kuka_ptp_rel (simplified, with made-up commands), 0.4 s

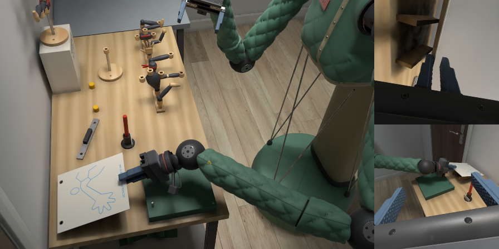R joints 22 6 -7 141 59 -87 157, 585 -27 347, 43 87 -24, 90 -39 19, 110. L joints 38 53 -52 108 -3 -47 -20, 887 327 95, 95 -1 -31, 31 0 95, 13. Torso joints 679. Base. Camera 856 989 1071, -15 -64 -75, -98 22 1

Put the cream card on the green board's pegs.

L: PTP_REL {A1 -0.09, A2 0.07, A3 0.02, A4 0.09, A5 0.04, A6 -0.02, A7 0.05}
L: GRIP(0.1)
